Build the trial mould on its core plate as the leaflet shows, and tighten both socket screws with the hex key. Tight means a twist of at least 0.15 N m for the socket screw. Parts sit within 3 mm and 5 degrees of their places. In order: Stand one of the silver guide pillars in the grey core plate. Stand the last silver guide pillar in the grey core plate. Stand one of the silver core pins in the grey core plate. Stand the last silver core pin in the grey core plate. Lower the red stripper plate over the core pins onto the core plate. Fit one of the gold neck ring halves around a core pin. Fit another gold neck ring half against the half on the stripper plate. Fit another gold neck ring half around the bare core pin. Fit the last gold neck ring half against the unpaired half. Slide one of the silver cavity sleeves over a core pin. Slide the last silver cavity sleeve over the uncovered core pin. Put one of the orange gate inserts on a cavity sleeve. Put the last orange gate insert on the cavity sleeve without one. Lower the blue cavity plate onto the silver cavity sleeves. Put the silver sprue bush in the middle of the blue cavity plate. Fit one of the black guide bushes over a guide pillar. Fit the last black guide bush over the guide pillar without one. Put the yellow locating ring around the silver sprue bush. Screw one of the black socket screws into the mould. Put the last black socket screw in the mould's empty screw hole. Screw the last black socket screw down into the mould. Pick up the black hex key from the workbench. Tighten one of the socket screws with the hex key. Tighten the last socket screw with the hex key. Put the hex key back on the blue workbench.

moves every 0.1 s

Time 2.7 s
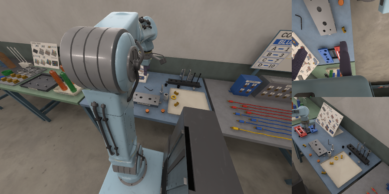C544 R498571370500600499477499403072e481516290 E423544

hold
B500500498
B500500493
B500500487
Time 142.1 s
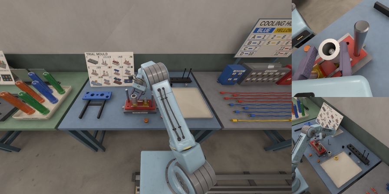C547 R473622365454543422414500551049e508558334 E500547

R498500501
R497496502
R498482501
R501467500501500500500
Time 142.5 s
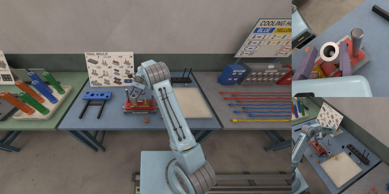C547 R472616365454543422414500551049e509557334 E500547

R504459500503500500500
R509462501507498499500
R524474503516496498500
R538486505525494496506
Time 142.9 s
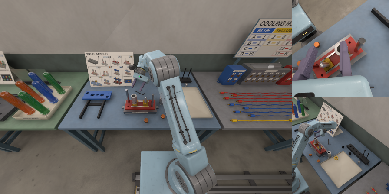C547 R480602366458558430412493547049e514547327 E500547

R544496507529491495500
R545503508530490494500e504475471
R547509509530489492500
R546513508529488491500
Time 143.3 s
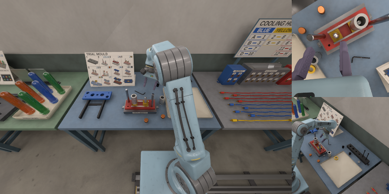C547 R500604370475587458405486527055e517536315 E500547

R545518509528487490500
R542521508526488490500e500485476
R538530508523489490500
R536538507520490490500
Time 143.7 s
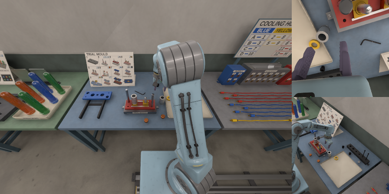C547 R517615373493599489400493505055e518529305 E500547

R526540506515492492500
R515539503509495494500
R506528501504498497500
hold
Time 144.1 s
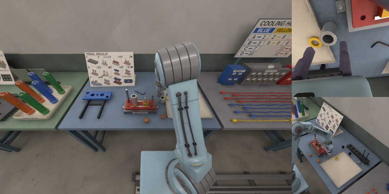C547 R523629374500600500400500498055e517531307 E500547

R501502500
hold
hold
hold
